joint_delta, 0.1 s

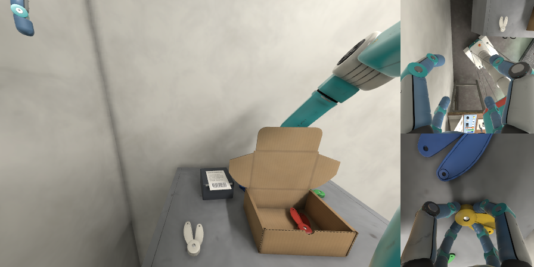R joints 51 82 -105 81 -86 34 -95, 329 -608 915, 2 -9 -100, 28 -96 9, 29, tips 0 -23 123, 22 0 123, 0 19 123, -21 0 123. L joints 106 30 -65 72 -72 105 -16, 455 34 1382, -3 -4 -100, 9 -100 3, 89, tips 0 51 123, 51 0 123, 0 -51 123, -51 0 123. Torso joints 659. Base. Head -40 17. Camera 147 -60 1299, 73 -62 -30, -65 -76 0

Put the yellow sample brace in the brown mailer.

R500499501499502500498485t500509496i484500493m500483493r515500494 L500500500499500500500501t500500500i500500500m500500500r500500500 B500500500
